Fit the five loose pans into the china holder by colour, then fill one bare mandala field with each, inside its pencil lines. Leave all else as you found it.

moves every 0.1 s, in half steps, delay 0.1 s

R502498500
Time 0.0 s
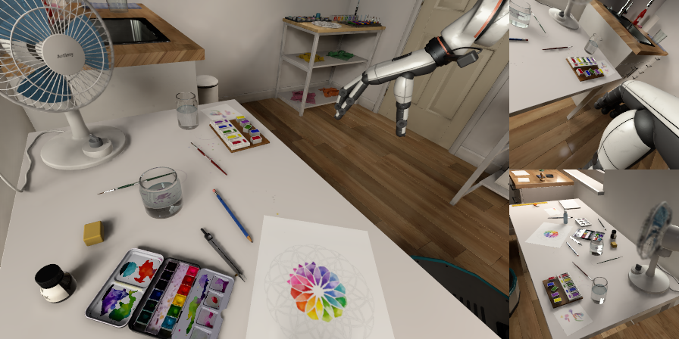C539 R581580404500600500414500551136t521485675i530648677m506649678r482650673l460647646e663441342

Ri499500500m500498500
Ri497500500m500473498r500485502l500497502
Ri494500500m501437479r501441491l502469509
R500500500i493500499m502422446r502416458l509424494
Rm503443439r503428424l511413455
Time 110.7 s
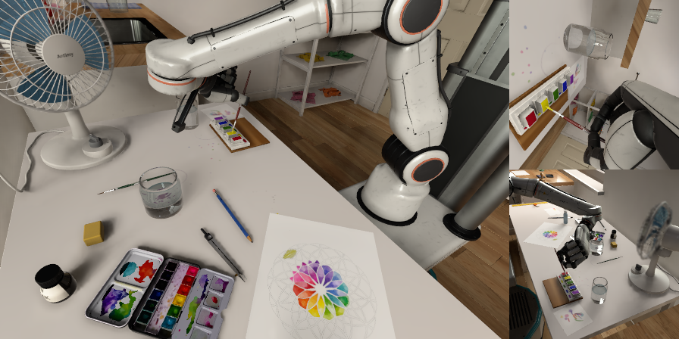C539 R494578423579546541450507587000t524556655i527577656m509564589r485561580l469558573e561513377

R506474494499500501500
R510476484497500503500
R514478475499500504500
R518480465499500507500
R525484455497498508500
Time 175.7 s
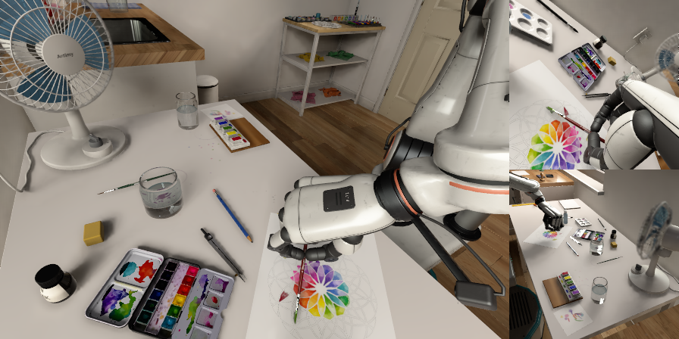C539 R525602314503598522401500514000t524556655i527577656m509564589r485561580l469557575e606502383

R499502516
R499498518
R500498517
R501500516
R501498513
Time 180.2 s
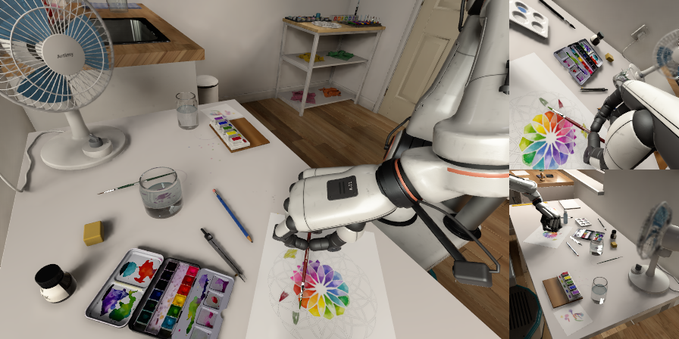C539 R527601319503598521401500514000t524556655i527577656m509564589r485561580l469557575e608502387

R489506472
R499508496
R501506510
R503502514
R503500514
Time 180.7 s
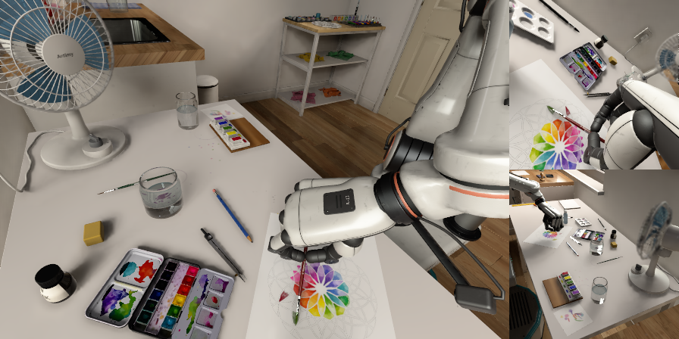C539 R525603315503598522401500514000t524556655i527577656m509564589r485561580l469557575e606502384

R503498514
R503498514
R504498513
R503498511
R501498510
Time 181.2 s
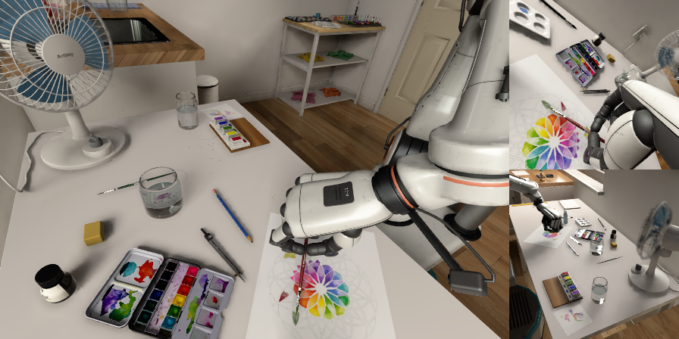C539 R526603318503598521401500514000t524556655i527577656m509564589r485561580l469557575e608502387

R501494507
R500490506
hold
hold
R501500501
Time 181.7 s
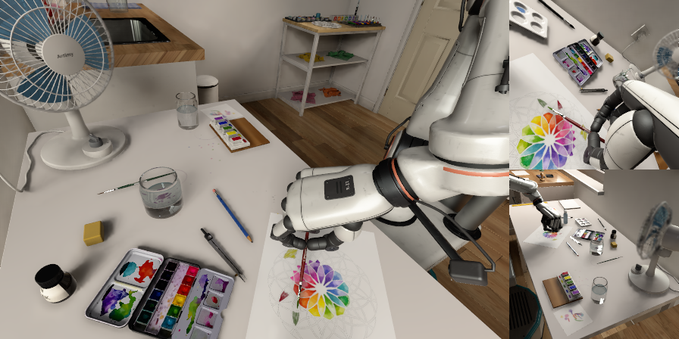C539 R526601319503598521401500514000t524556655i527577656m509564589r485561580l469557575e609502388

hold
hold
hold
R497490503500502500500
R496480504
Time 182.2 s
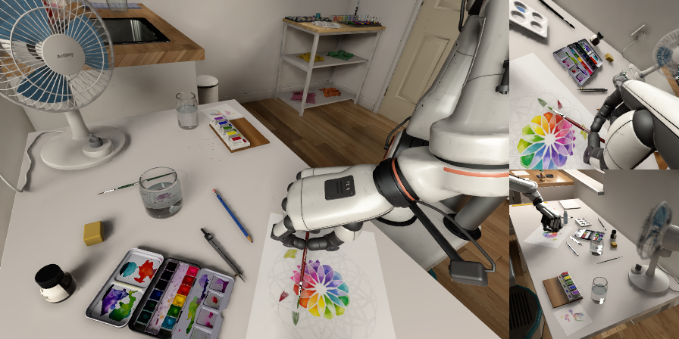C539 R526601320503598521401500514000t524556655i527577656m509564589r485561580l469557575e609502388

R490470510503502500500
R483464517507502499500
R475460525508504497500
R465454533510506499500
R453448544516510499500
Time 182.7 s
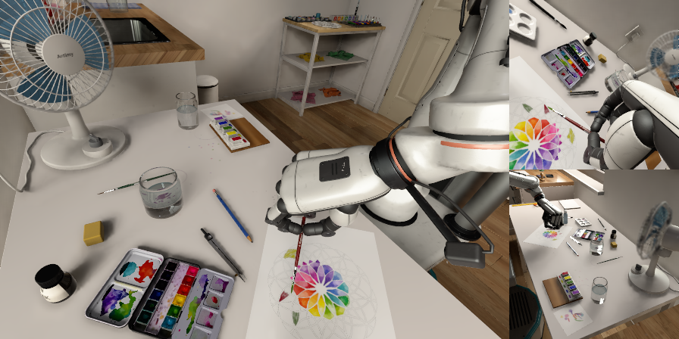C539 R522592324505597526401500517000t524556655i527577656m509564589r485561580l469557575e609502388

R443444551520512497500
R436444552524512496500
R432444554527514493500
R431448552527516493500
R428452552528516494500
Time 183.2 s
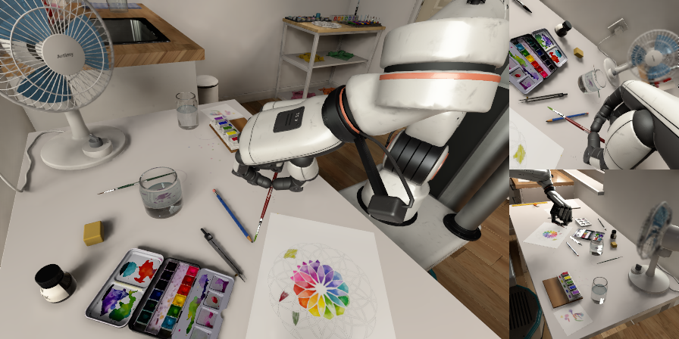C539 R506576339514590542404501529000t524556655i527577656m509564589r485561580l469557575e601502377

R428458550527514493500
R429462548525514491500
R431466547525512491500
R432472543524510493500
R432478543521510493500
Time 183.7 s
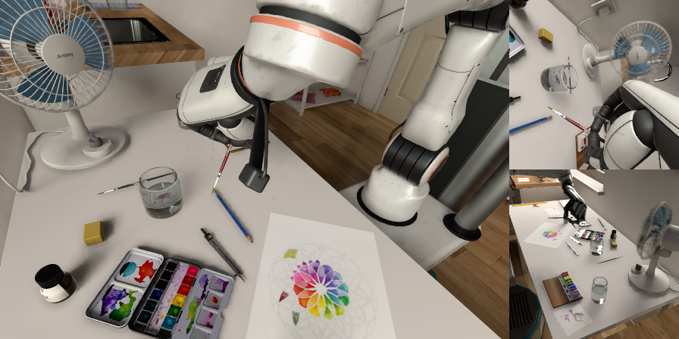C539 R488565353527577558409501542000t524556655i527577656m509564589r485561580l469557575e583506365

R436482541517510494500
R441488537514508494500
R446492531513504496500
R456500524508502497500
R463504520507502499500
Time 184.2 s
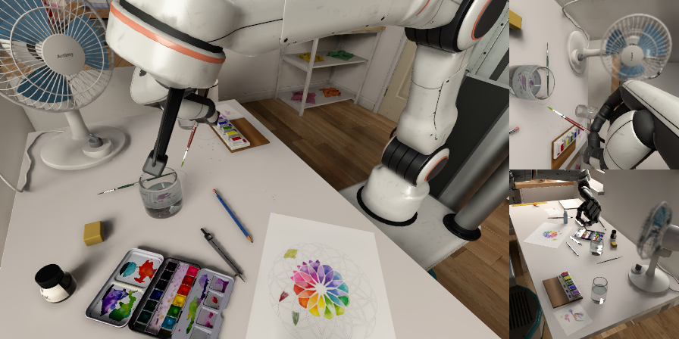C539 R472560363537567565413501549000t524556655i527577656m509564589r485561580l469557575e567513359

R472508514506502500500
R477514506504502499500
R483524494503500500500
R483538486
R483550480
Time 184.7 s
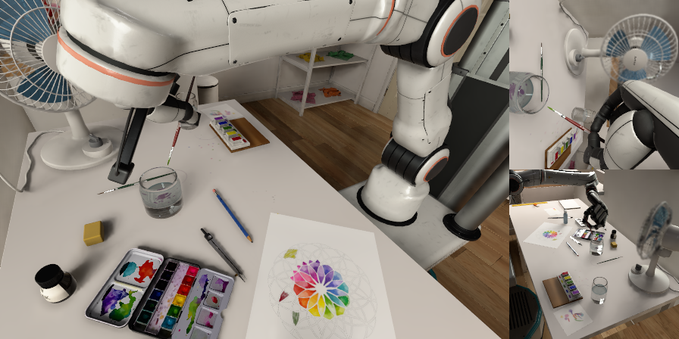C539 R465565364539564566414500551000t524556655i527577656m509564589r485561580l469557575e560517356

R482558476
R480562475
R482558476
R486544483
R494528486
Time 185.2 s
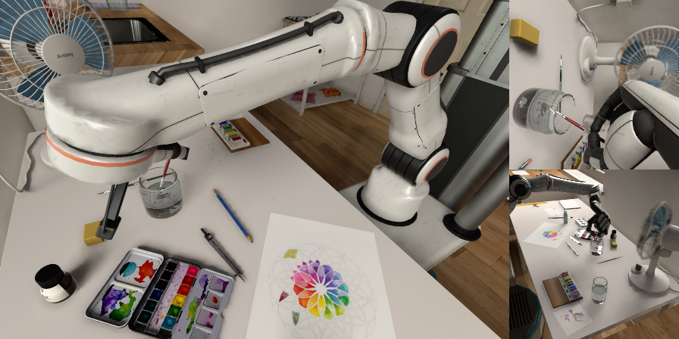C539 R459581358539563567414500551000t524556655i527577656m509564589r485561580l469557575e553524351

R511512483
R521502482
R492496508
R462500535
R490502513
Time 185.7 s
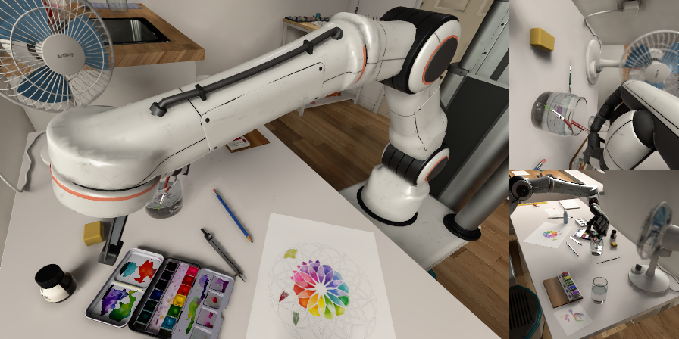C539 R458584356538564567413499550000t524556655i527577656m509564589r485561580l469557575e551525351

R532498476
R511494492
R469496528
R492502511
R532500476
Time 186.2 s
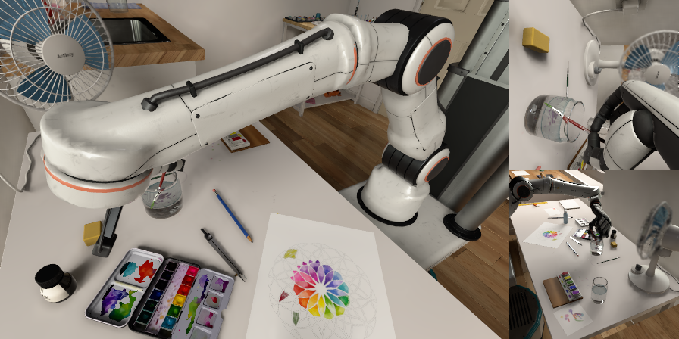C539 R456584358539564566414500551000t524556655i527577656m509564589r485561580l469557575e551525351

R511496491
R469496528
R492500511
R537498474
R527496479
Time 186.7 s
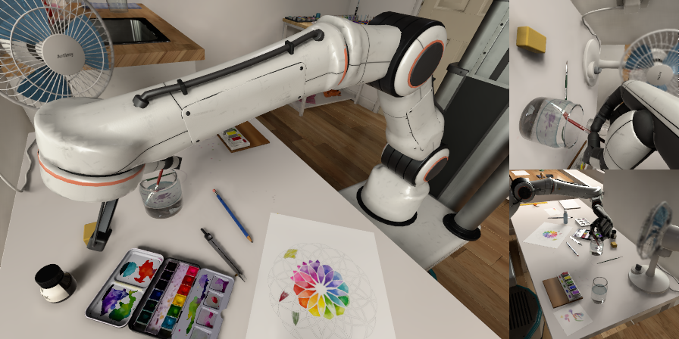C539 R458584356539564566414500551000t524556655i527577656m509564589r485561580l469557575e553524350

R490498510
R482500518
hold
R501496501500500500500
hold
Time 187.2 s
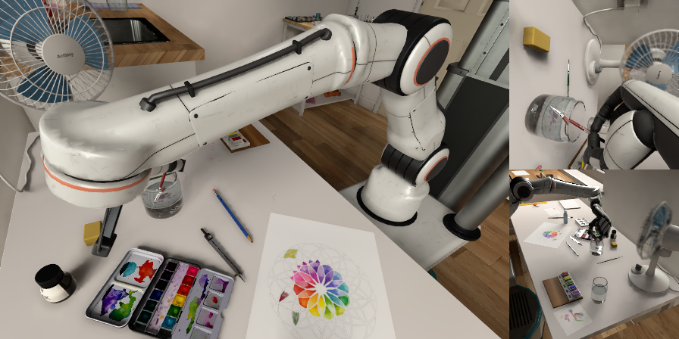C539 R458584356539564566414500550000t524556655i527577656m509564589r485561580l469557575e552525350

hold
R506488506
R511472511
R517450520
R523434528
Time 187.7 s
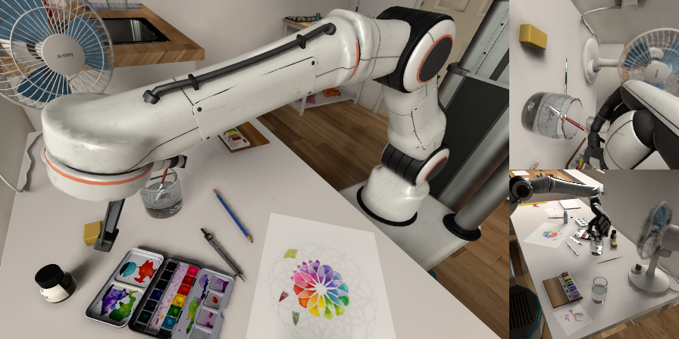C539 R460580358539564567414500550000t524556655i527577656m509564589r485561580l469557575e555522352

R527424532
R525426531
R521442527
R517462525501504499500
R516476530503506497500
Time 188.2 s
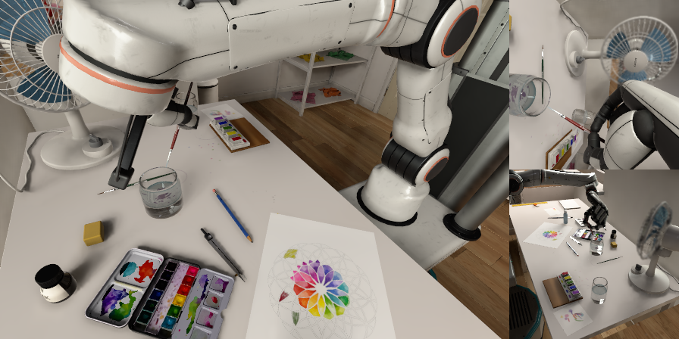C539 R466562366539564566414500550000t524556655i527577656m509564589r485561580l469557575e562515358

R514482537503506497500
R517486551503506497500
R521488564503510497500
R521494575503514494500
R523498585504516493500
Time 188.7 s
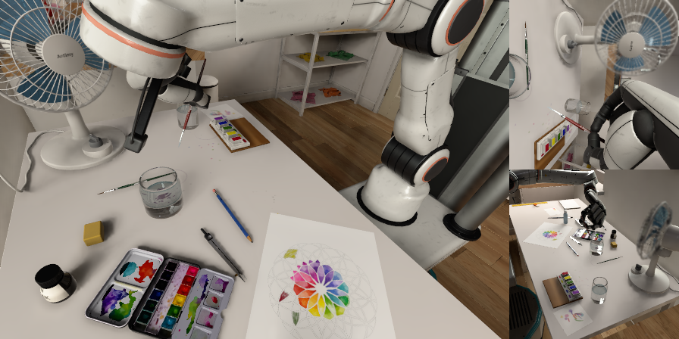C539 R471558379545562564418501557000t524556655i527577656m509564589r485561580l469557575e565512364

R523506593506518492500
R524508600507522490500
R524514606507524490500
R523518607507524490500
R523522607506522489500
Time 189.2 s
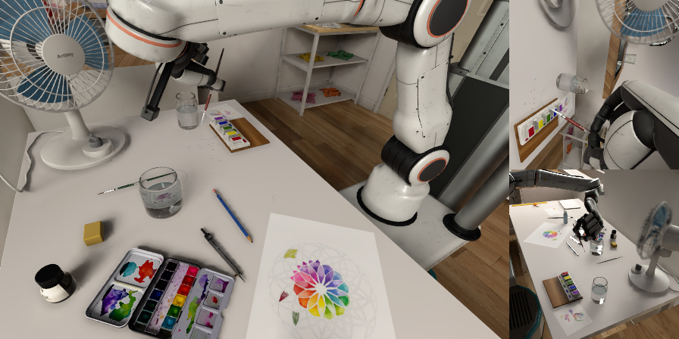C539 R478561405562554556431504572000t524556655i527577656m509564589r485561580l469557575e562512371

R520528599504520490500
R517530590504518490500
R516530583504516493500
R513530569503512494500
R511528557503508497500
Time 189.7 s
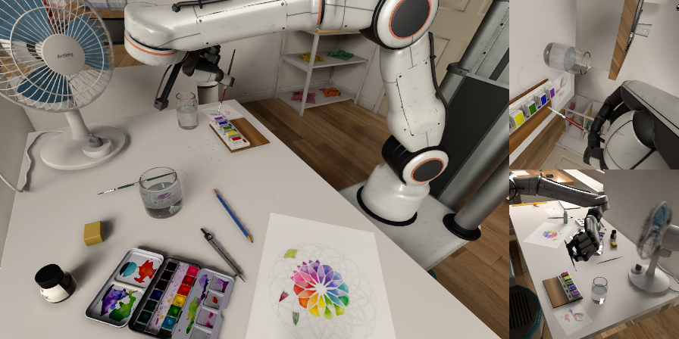C539 R484568430576547545446508584000t524556655i527577656m509564589r485561580l469557575e556516379

R509530542503504497500
R507528530501502499500
R504526518501502499500
R503520511501502499500
R501510504
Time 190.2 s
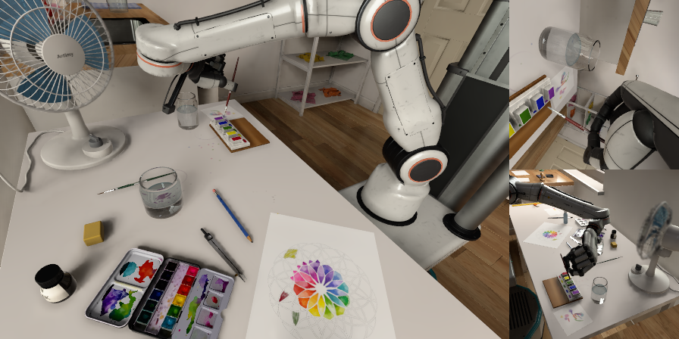C539 R486576439580544541450508586000t524556655i527577656m509564589r485561580l469557575e553518382

R503502500
hold
hold
hold
hold
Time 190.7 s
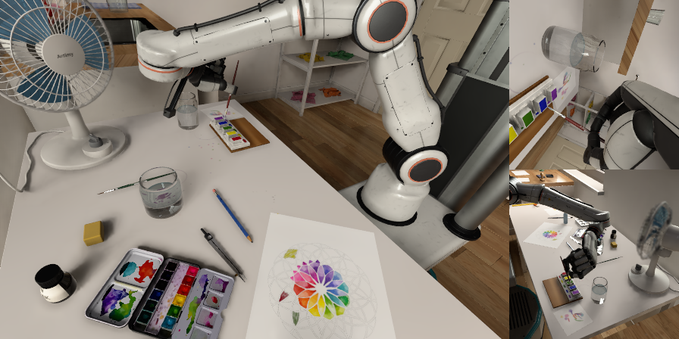C539 R486577439580544541451508587000t524556655i527577656m509564589r485561580l469557575e553518382

hold
R504496499
hold
R501498499
hold
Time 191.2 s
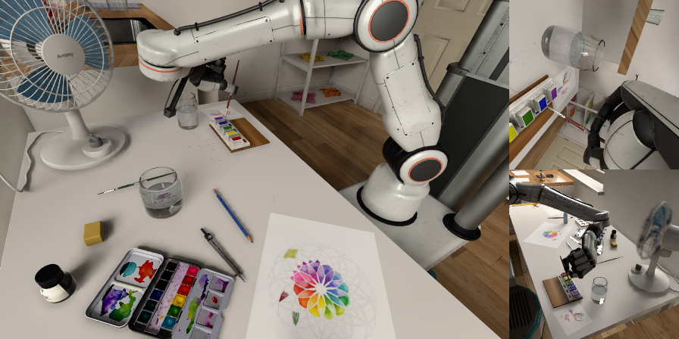C539 R486577439580544541450508587000t524556655i527577656m509564589r485561580l469557575e553517382

hold
R503504500
R503508500499500501500
R501508499
R500506500
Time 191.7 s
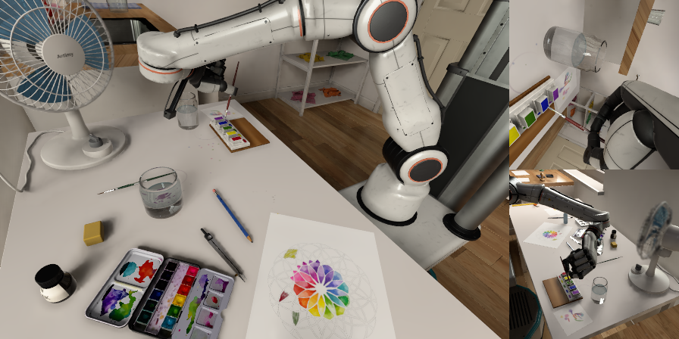C539 R486578439579545541451508587000t524556655i527577656m509564589r485561580l469557575e553518382

R500504503
hold
R500498503
hold
hold
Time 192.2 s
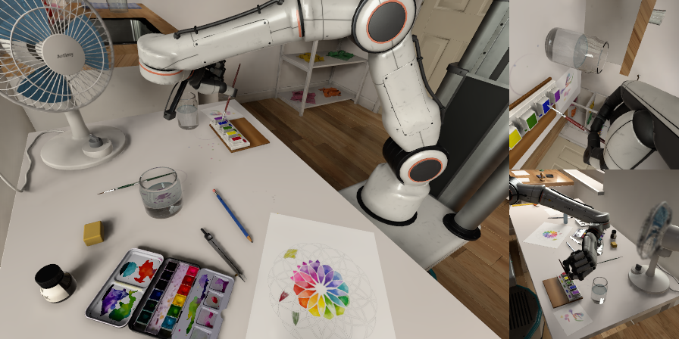C539 R485579439579545541451508586000t524556655i527577656m509564589r485561580l469557575e553518382

R504500499
hold
R504498496
R503498494
R504500496
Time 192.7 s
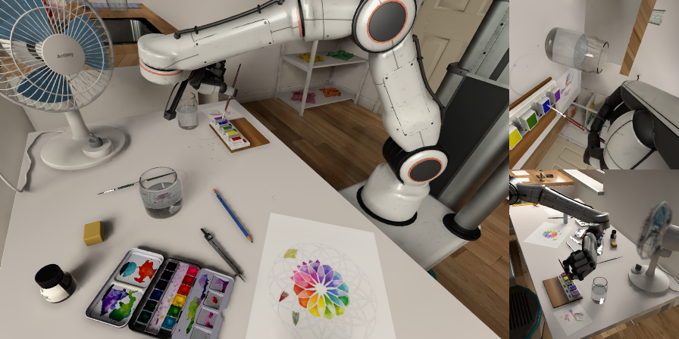C539 R486579439579545541450508586000t524556655i527577656m509564589r485561580l469557575e553518382

R506500497
hold
hold
R500498500
R500500503
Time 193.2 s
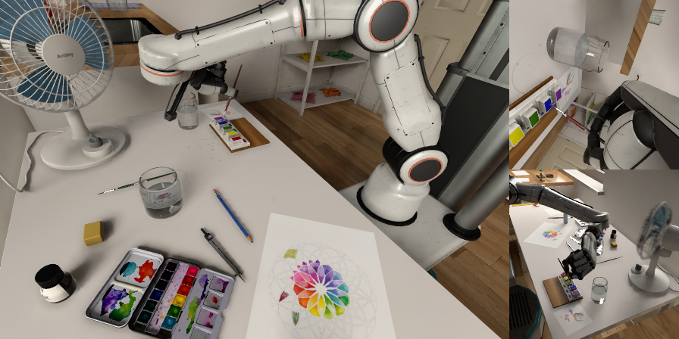C539 R486579438579545541450508586000t524556655i527577656m509564589r485561580l469557575e553518382

R500500503
hold
R501498501
hold
hold
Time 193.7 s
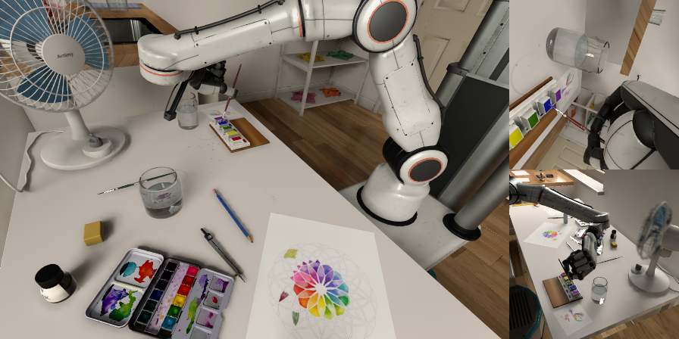C539 R486579439579545541450508586000t524556655i527577656m509564589r485561580l469557575e553518382

R504498504
R506500508
R506500508
hold
hold
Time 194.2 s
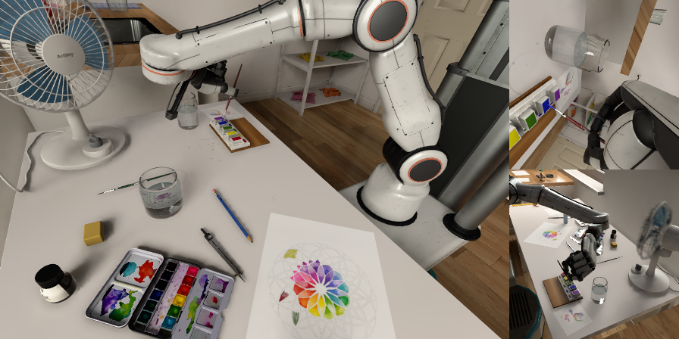C539 R486579440579545541451508586000t524556655i527577656m509564589r485561580l469557575e553517382

R503498497
R504498496
R504498496
R504498496
R504498496
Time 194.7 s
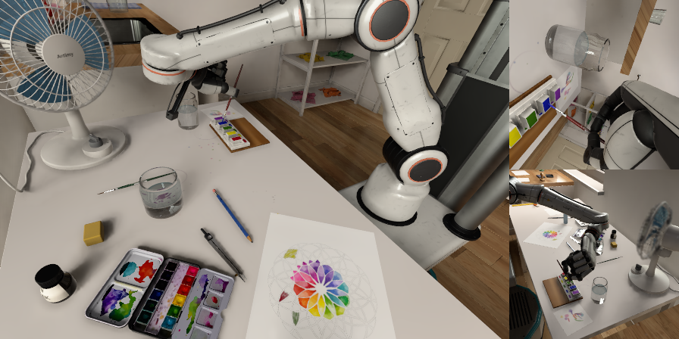C539 R487579439579545541450508586000t524556655i527577656m509564589r485561580l469557575e554517382

hold
hold
R503500500
R501500501
hold
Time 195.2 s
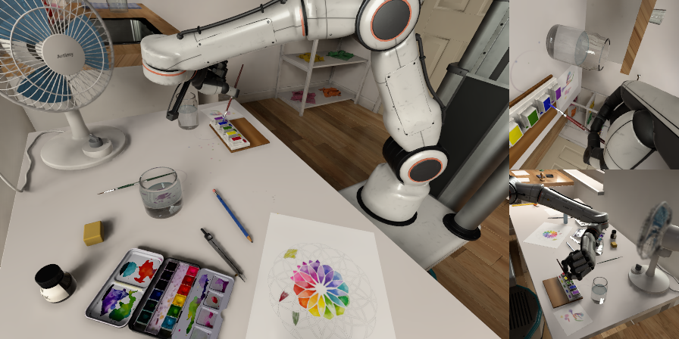C539 R487579439579545541450508586000t524556655i527577656m509564589r485561580l469557575e554517382

R500500503
R499500504
R499500504
R500500503
hold
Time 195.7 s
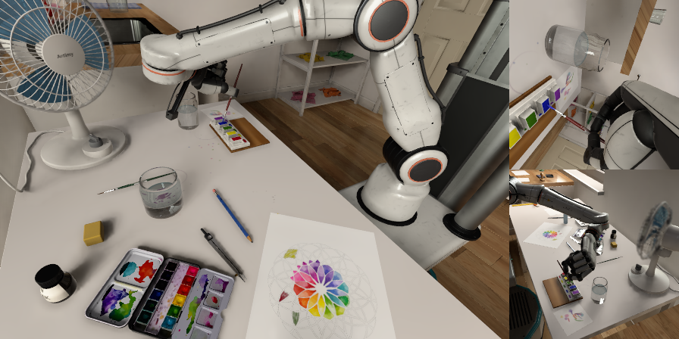C539 R487579440579545541451508587000t524556655i527577656m509564589r485561580l469557575e553517382

hold
hold
R503498497
R504498496
R506500494
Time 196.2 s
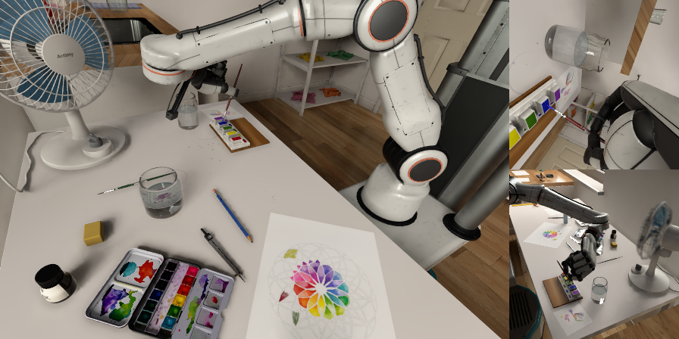C539 R487579440579545541450508586000t524556655i527577656m509564589r485561580l469557575e554517382

R504500496
R503498497
hold
hold
hold
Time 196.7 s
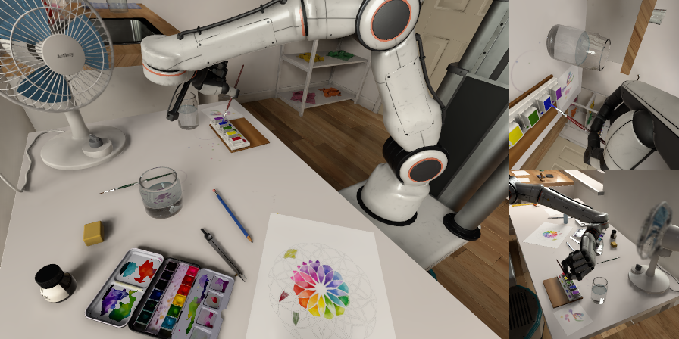C539 R487579439579545541450508586000t524556655i527577656m509564589r485561580l469557575e554517382

R500500503
hold
hold
R501500501
hold
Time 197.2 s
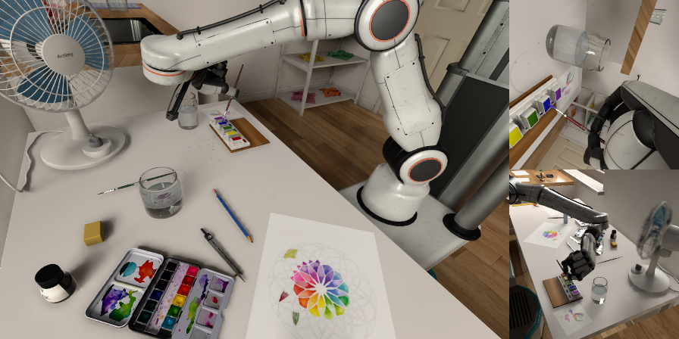C539 R487579439579545541450508586000t524556655i527577656m509564589r485561580l469557575e554517382

hold
R501488499
R503478497
R506474492
R510476484500500503500
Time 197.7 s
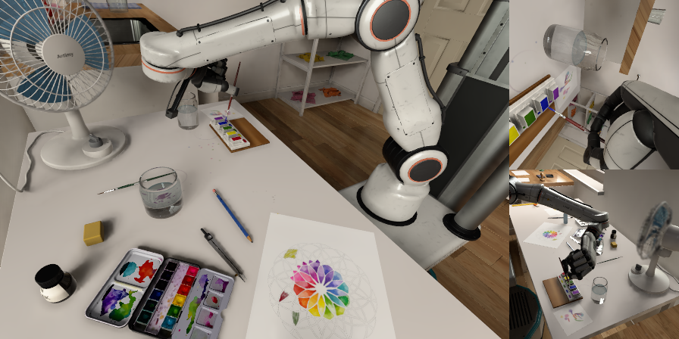C539 R487577439579545541450508586000t524556655i527577656m509564589r485561580l469557575e555516382

R513476473499502504500
R517476460497502506500
R521480448497502506500
R528480438497502508500
R532484428494502511500
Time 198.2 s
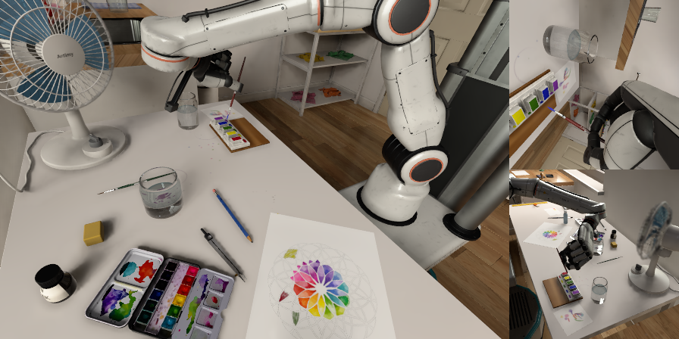C539 R491571429577550540451507587000t524556655i527577656m509564589r485561580l469557575e562512378

R535486419493504513500
R539492412492506514500
R544494408492506517500
R547496405490506518500
R548500404489506520500
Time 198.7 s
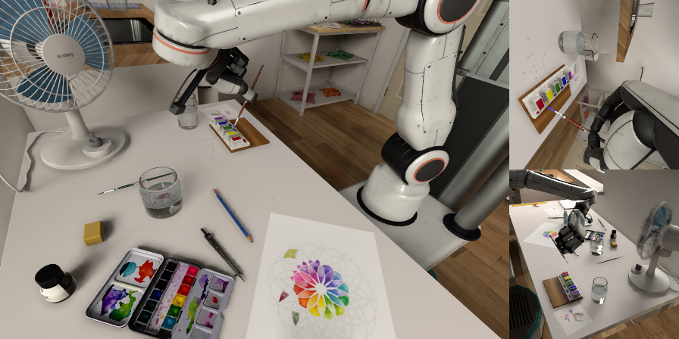C539 R501570405570563534452505588000t524556655i527577656m509564589r485561580l469557575e576506374

R548504404489506520500
R548506401490506521500
R547510402490506521500
R545512404487506521500
R545514404487508521500
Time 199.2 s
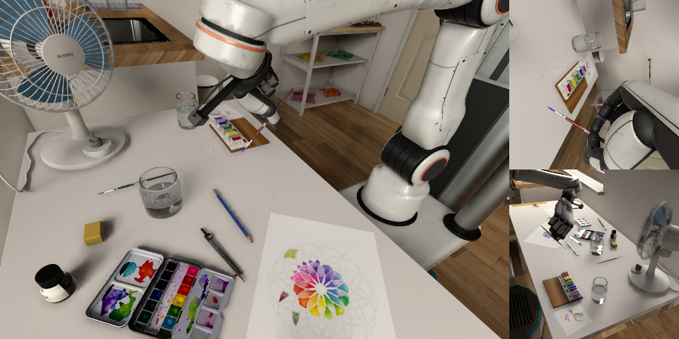C539 R513573377556579526454503589000t524556655i527577656m509564589r485561580l469557575e590503374

R545518404489508520500
R544522402490506521500
R544524402490506521500
R544526402490506518500
R541528402489504517500
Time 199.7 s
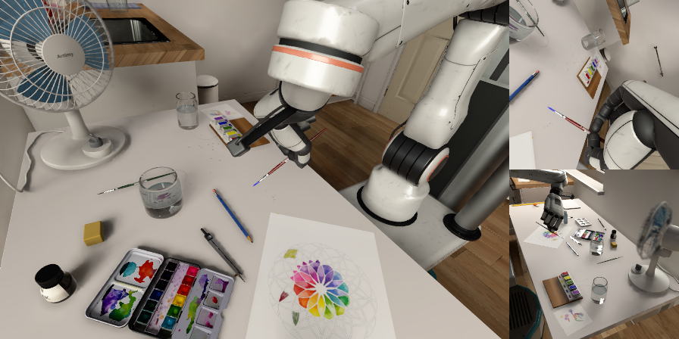C539 R524579351539590518458500591000t524556655i527577656m509564589r485561580l469557575e596502374

R537530407490504516500
R532530414492504514500
R530532422493504513500
R524532434493504510500
R518532445493504507500
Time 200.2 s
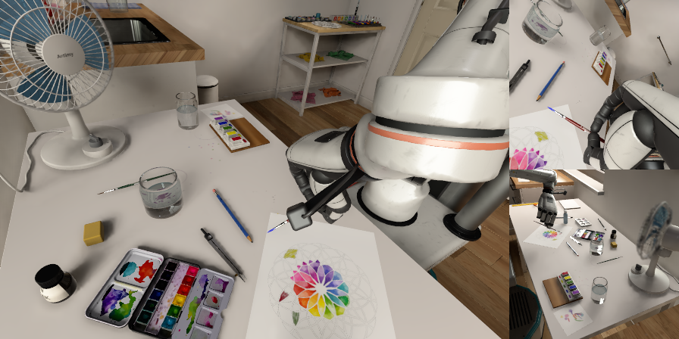C539 R532588327525596512461499592000t524556655i527577656m509564589r485561580l469557575e595503368

R514532458494502506500
R511532466496502504500
R508532475496500504500
R506528486
R504522493
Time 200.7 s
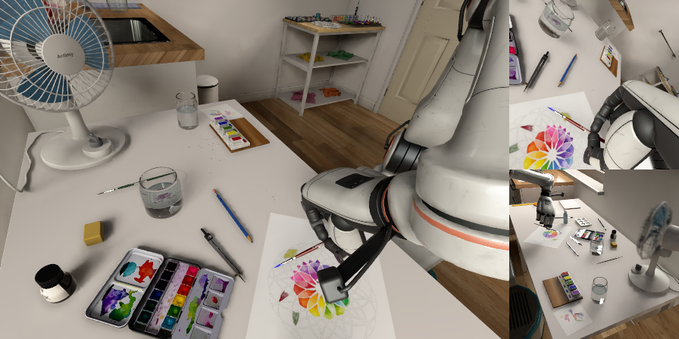C539 R535597316521597509462499592000t524556655i527577656m509564589r485561580l469557575e593504363

R501510499497502500500
hold
R500498503499500501500
hold
hold
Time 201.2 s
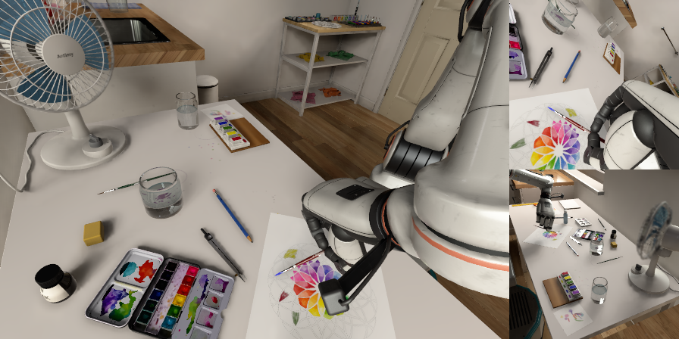C539 R536599316520598508462500593000t524556655i527577656m509564589r485561580l469557575e593504363

hold
hold
R499500501
R499500504
R499500504
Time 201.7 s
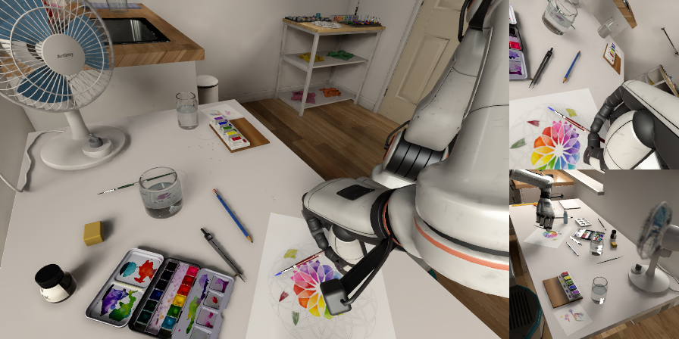C539 R535599316520598508462500593000t524556655i527577656m509564589r485561580l469557575e593504363

hold
hold
R506506503
R511512503
R510514504
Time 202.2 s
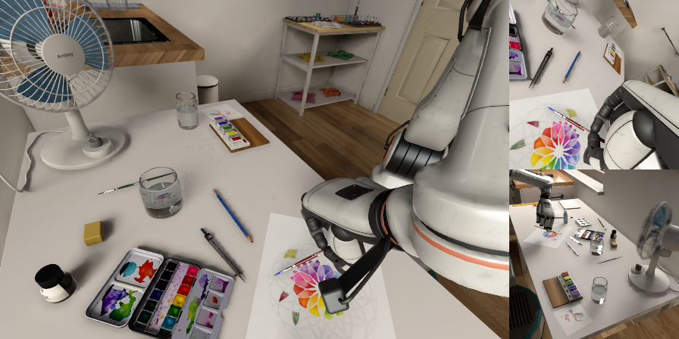C539 R536600316520598508462500593000t524556655i527577656m509564589r485561580l469557575e593504364

R507510504
R510504504
R514500506
R517500506
R517500506
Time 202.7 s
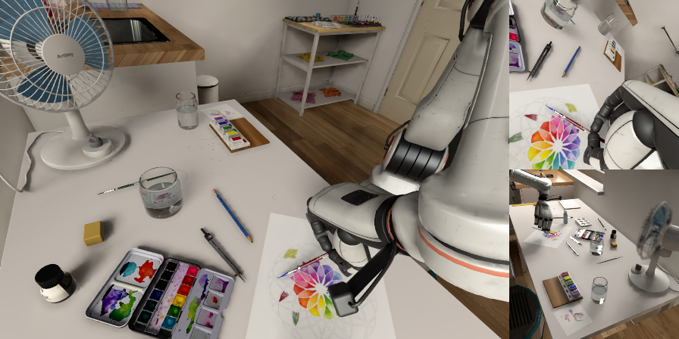C539 R539602317520598508462500593000t524556655i527577656m509564589r485561580l469557575e595503365

R514498506
R510496504
R506494503
R503490503
hold
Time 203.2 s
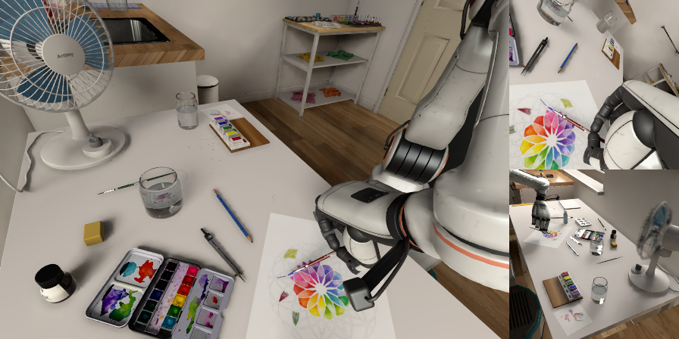C539 R542602318520598508462500593000t524556655i527577656m509564589r485561580l469557575e596503367

hold
hold
R484500499
R472500497
R479504499
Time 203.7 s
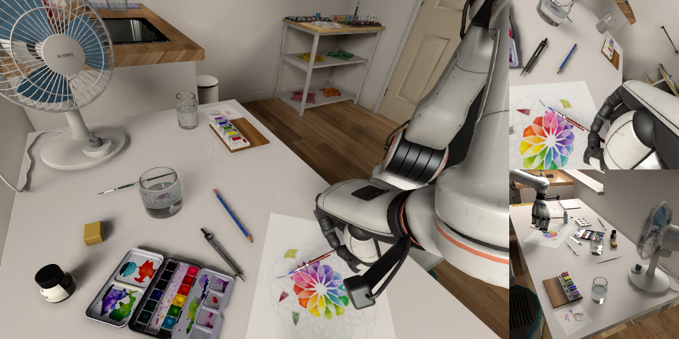C539 R540601317520598508462500593000t524556655i527577656m509564589r485561580l469557575e595503365

R496508501
R507506504
R510502504
R511498506
R511498506
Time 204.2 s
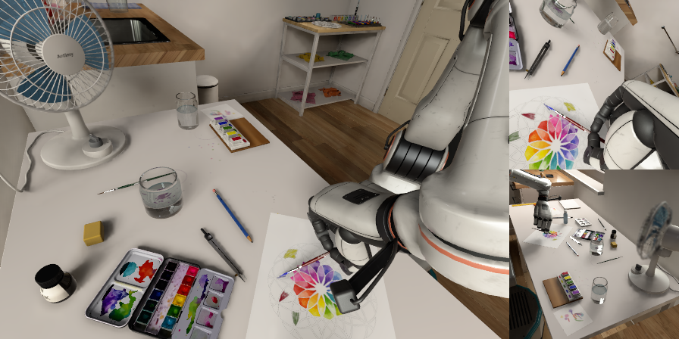C539 R540603317520598508462500593000t524556655i527577656m509564589r485561580l469557575e595503365

R510498504
R507498504
R504494504
R503490503
R501492501
